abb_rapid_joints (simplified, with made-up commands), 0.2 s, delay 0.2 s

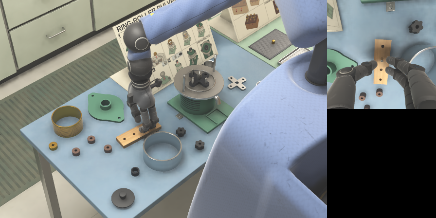R joints 84 25 -112 97 -67 -8 -19, 718 -75 56, 0 0 -100, -100 -2 0, 22, tips 0 -23 176, 15 21 178, -15 22 178. Torso joints 829. Base. Camera -312 582 1360, 57 -41 -71, -58 -82 1
MoveAbsJ [84.5,25.1,-111.9,97.5,-66.7,-8.4,-19.3], v10, fine, tool0;
g_MoveTo 21.8;
Set_thumb [0.0,-22.8,176.4];
Set_index [15.2,21.3,177.7];
Set_middle [-15.2,21.6,177.8];
Set_torso [828.7];
Set_base [0.0,0.0,0.0];

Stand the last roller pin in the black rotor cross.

MoveAbsJ [83.7,24.9,-112.2,96.9,-66.1,-9.0,-19.8], v30, fine, tool0;
g_MoveTo 22.0;
Set_thumb [0.0,-23.0,176.4];
Set_index [15.2,21.5,177.8];
Set_middle [-15.2,20.8,178.6];
